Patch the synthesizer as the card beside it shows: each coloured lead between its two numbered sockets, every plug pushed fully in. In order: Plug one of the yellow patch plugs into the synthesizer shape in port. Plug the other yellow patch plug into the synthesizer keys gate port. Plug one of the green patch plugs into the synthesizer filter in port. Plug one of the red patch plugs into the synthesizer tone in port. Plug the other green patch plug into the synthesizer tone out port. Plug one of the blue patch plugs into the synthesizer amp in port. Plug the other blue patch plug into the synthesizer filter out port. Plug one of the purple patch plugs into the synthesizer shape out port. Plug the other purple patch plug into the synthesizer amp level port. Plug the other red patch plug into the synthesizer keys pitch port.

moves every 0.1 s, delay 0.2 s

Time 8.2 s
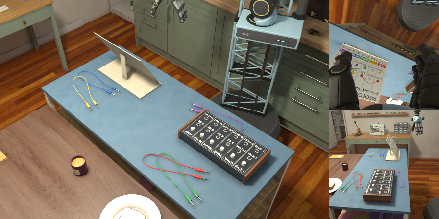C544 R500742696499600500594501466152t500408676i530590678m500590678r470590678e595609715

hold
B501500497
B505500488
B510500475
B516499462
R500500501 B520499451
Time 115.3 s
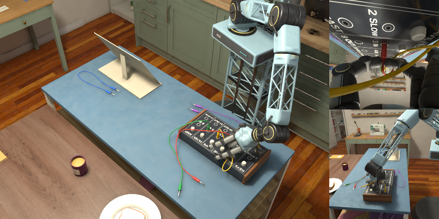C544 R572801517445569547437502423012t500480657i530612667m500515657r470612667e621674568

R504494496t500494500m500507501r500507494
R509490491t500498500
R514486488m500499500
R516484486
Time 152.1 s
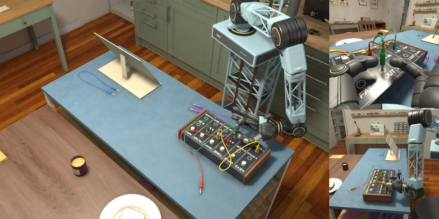C544 R584801528401507493493501600023t500476658i530625657m500522660r470625657e625688563

R497494501501500488500t500501500m500499500
R496492501501500482500
R496492502501500480500
R496492501501500480500
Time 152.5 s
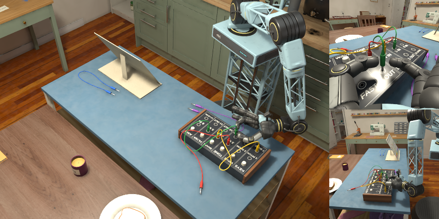C544 R583800528402521492492501600021t500477658i530625657m500521660r470625657e619679566

R496492501501500480500
R496492501501500480500
R496491501502500480500
R497493501502500480500
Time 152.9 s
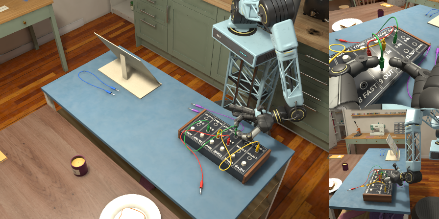C544 R582797528414550493492501600021t500477658i530625657m500521660r470624657e606663573

R498496501501500480500
R499498501501500485500
R499499500501500492500
hold
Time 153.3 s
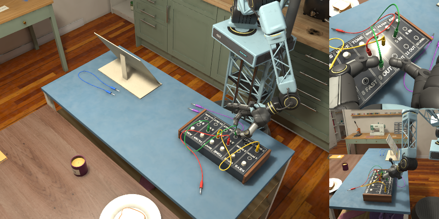C544 R581795529426567493492501600021t500477658i530625657m500521660r470624657e593652581

hold
hold
R500499500
R499499498t500503500m500497500e496501500
R497498496t500504500m500495500
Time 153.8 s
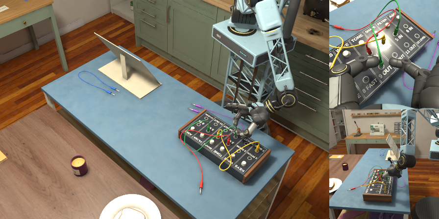C544 R582796529428569494492500600021t500477658i530625657m500521660r470624657e592651582

Rt500504500
Rt500504500m500495500
Rt500504500m500495500
Rt500504500m500495500
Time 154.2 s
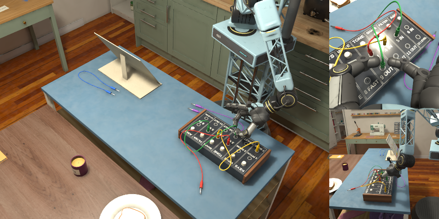C544 R581795528428569494492500600013t500480658i530625657m500516660r470624657e591651582

R502500501t500504500m500495500
R504501502t500504500m500495500
R504503502t500500499m500499500
R501506501t500506496i500497503m500490494r500497503
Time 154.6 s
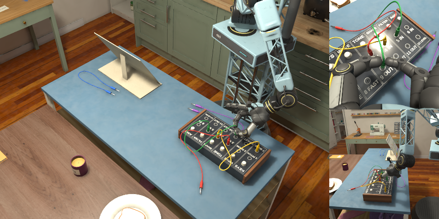C544 R581795528428569494492501600003t500484658i530625657m500511660r470624657e591651582

R499508500t500512492i500493506m500481488r500493506
R499508500t500517490i500493506m500475483r500493506
R500506500i500492506r500492506
Rt500515491i500492506m500477485r500492506
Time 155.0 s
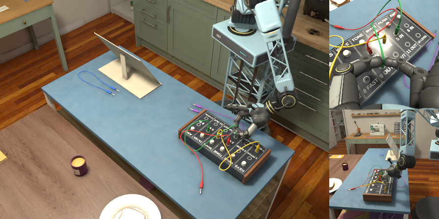C544 R582797528428569494492501600000t500485657i530620661m500509659r470620661e591653581

R501502501i500492506r500492506
Ri500492505r500492505
Ri500492505r500492505
R501504501i500493504r500493504
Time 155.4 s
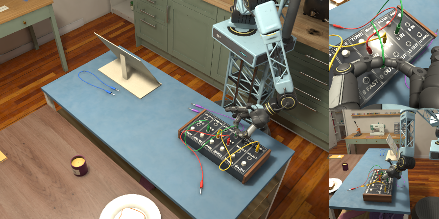C544 R581798528428569494492501600000t500486657i530611668m500508658r470611668e591653580

R500506501i500492504r500492504
R500509500
R500512500500500500500i500494503r500494503
R500513501i500494503r500494502
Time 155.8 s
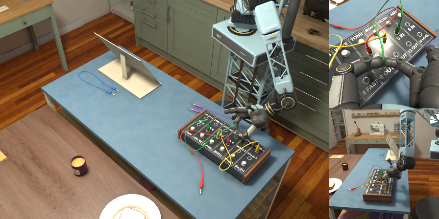C544 R581799528428569494492501600000t500486656i530601673m500508658r470601673e591654580

R500514502
R500512501
hold
hold
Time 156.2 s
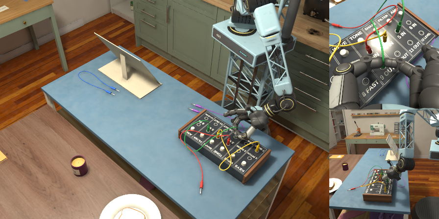C544 R581802528428569494493501600000t500486656i530595676m500508657r470594676e591656578

R501503502t500514493m500478487r500501500
R501500502t500506497i500508496m500488493r500508497
R501499502t500490501i500517491m500509500r500521488
R501499501t500479502i500528482m500524502r500521487
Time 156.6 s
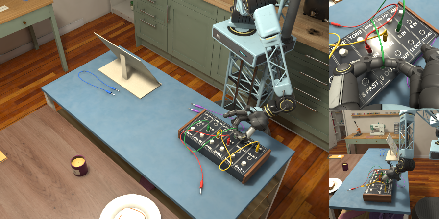C544 R581802528428569494493501600000t500486656i530595676m500508658r470595676e591656579

R503497501t500478502m500527502r500520487
R506494500i500510492m500519502r500513490
R513490501t500492500i500504496m500508500
R518486501t500497500i500504496m500502500
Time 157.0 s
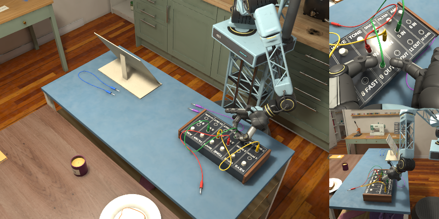C544 R582800528428569494492501600044t500466658i530621660m500533660r470621660e592655579

R520484502
R519484502i500503497
R514484503500501500500t500501500i500503497
R510482504500502500500
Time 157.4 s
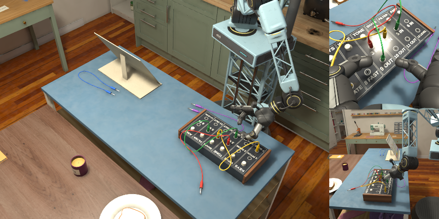C544 R589795528428569494492501600049t500463658i530621660m500535660r470624657e596651581

R509473506500506500500i500503497
R508465509500510499500e497483515
R496466514501514499500i500503497
R478473519501517499500i500503497
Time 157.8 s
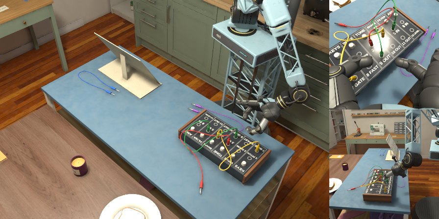C544 R594786531428569497498501600048t500463658i530619662m500535660r470624657e597645586

R465482521501519498500i500503497
R460489520500519498500i500503497
R458493519500519499500
R458496519500518499500
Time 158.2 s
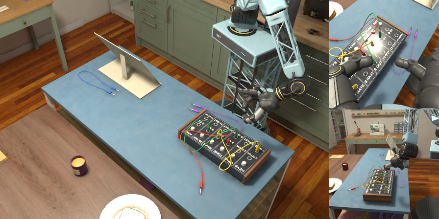C544 R585776539431571515521500598048t500463658i530617664m500535660r470624657e589640593

R458498518500518499500
R457499518500518498500i500506495
R457499517500519498500
R457499517500519499500
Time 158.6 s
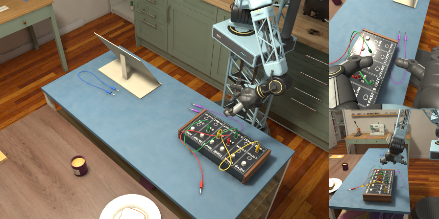C544 R568774546439572531546500589048t500463658i530616665m500535660r470624657e579638596

R456499517500518499500i500505496
R456500516500518499500i500505496
R456500516499518499500i500505496
R456500515499518499500i500504496
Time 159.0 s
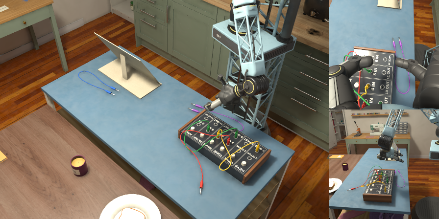C544 R547774554452574548570499572048t500463658i530621660m500535660r470624657e569639600

R456500516499518499500
R456500515499518499500i500503497
R455500514499518499500
R455500513499518499500i500505496
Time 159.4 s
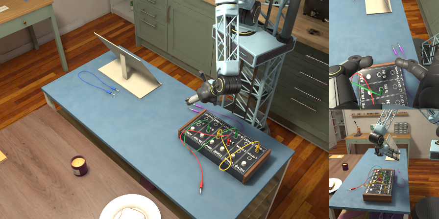C544 R529774560468576557586499551048t500463658i530621660m500535660r470624657e558641603

R455500513499518499500
R455500514499517499500i500502498
R455500513498517500500
R454499513498518500500
